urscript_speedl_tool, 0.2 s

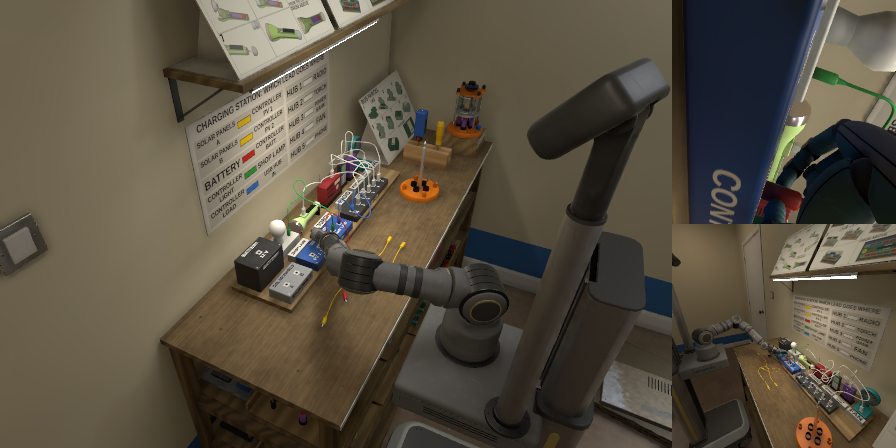R -31 941 1207, 33 48 81, -88 -15 45, 5, tips 14 26 91, 16 48 93, 6 38 51. Base. Camera 1002, 0 60 80, 100 0 0

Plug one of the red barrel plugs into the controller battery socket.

speedl(in_tool([-0.015, 0.000, -0.075, 0.01, 0.04, -0.02]), a=5)
rq_move(213)
set_thumb([-0.003, -0.040, 0.006])
set_index([-0.008, 0.045, -0.002])
set_middle([0.000, -0.005, 0.018])
set_base([0.000, 0.000, 0.00])
